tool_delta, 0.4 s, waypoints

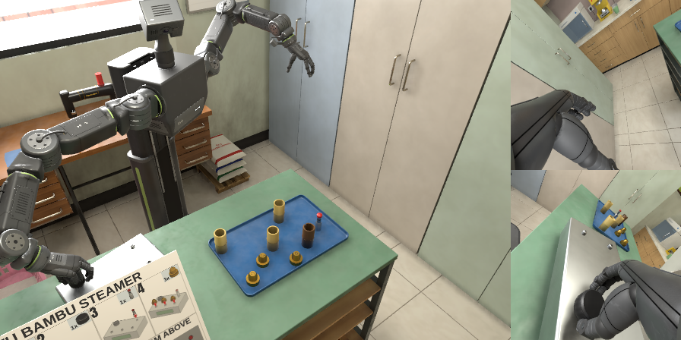R -495 834 598, 0 100 0, 96 0 27, 41, tips 13 12 104, 20 65 105, 6 67 105, -8 34 56, -18 33 50. L 171 634 1458, 0 100 0, -89 0 45, 81, tips 13 10 103, 18 -89 104, 3 -90 105, -11 -90 102, -24 -88 86. Base. Camera 929, -1 62 79, 100 2 0

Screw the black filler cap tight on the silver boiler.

R500499500500500527494t500500500i500493500m500493500r500500500l500500500 L500500500 B500500500
